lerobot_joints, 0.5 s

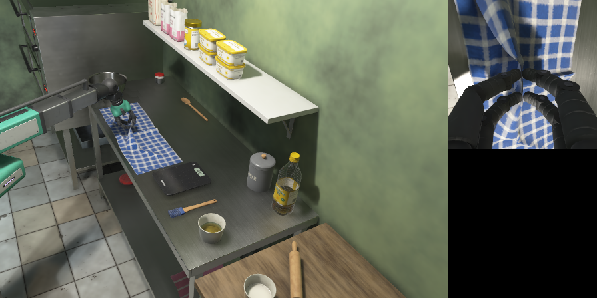R joints -73 112 118 -4 -69 30, 295 759 65, 16 32 -93, 69 64 34, 0, tips 18 -8 146, 18 8 146, -18 8 146, -18 -8 145. Torso joints 865. Camera 1059 -688 1039, -15 81 -56, 97 24 9
{"j1.pos": -73.3, "j2.pos": 112.4, "j3.pos": 118.3, "j4.pos": -4.0, "j5.pos": -69.5, "j6.pos": 29.6, "grip.pos": 0, "thumb_x.pos": 18.2, "thumb_y.pos": -7.7, "thumb_z.pos": 145.7, "index_x.pos": 18.4, "index_y.pos": 7.7, "index_z.pos": 145.9, "middle_x.pos": -18.4, "middle_y.pos": 8.3, "middle_z.pos": 145.8, "ring_x.pos": -18.4, "ring_y.pos": -7.8, "ring_z.pos": 145.5, "t1.pos": 865.0}

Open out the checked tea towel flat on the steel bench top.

{"j1.pos": -72.0, "j2.pos": 94.9, "j3.pos": 100.7, "j4.pos": -9.7, "j5.pos": -43.5, "j6.pos": 31.2, "grip.pos": 0, "thumb_x.pos": 18.2, "thumb_y.pos": 1.3, "thumb_z.pos": 141.5, "index_x.pos": 18.4, "index_y.pos": -7.7, "index_z.pos": 138.9, "middle_x.pos": -18.4, "middle_y.pos": -6.6, "middle_z.pos": 138.8, "ring_x.pos": -18.4, "ring_y.pos": 6.9, "ring_z.pos": 138.6, "t1.pos": 864.2}
